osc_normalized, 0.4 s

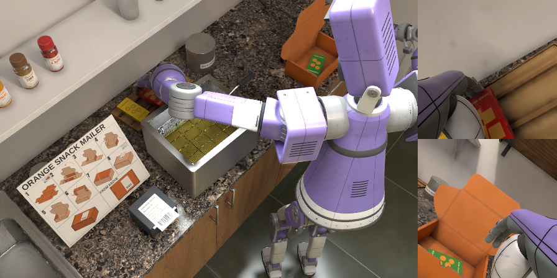R 474 -241 1111, 29 28 -91, 65 64 41, 73, tips 15 3 125, 21 91 125, 4 91 125, -13 91 122. L 462 592 952, -2 -2 -100, -66 -75 3, 96, tips 16 23 117, 21 -112 120, 4 -112 122, -13 -112 118. Base. Camera -628 505 2234, 55 -7 -83, -13 -99 -1

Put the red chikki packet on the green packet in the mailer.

[0.000, 0.000, 0.000, 0.000, 0.000, 0.000, -0.51, 0.000, 0.000, 0.000, 0.000, 0.000, 0.000, 0.000, 0.000, 0.000, 0.000, 0.000, 0.000, 0.096, -0.342, 0.276, 0.001, -0.005, -0.078, -1.00, -0.008, 0.003, 0.002, 0.000, 0.000, 0.000, 0.000, 0.000, 0.000, 0.000, 0.000, 0.000, 0.000, 0.000, 0.000]
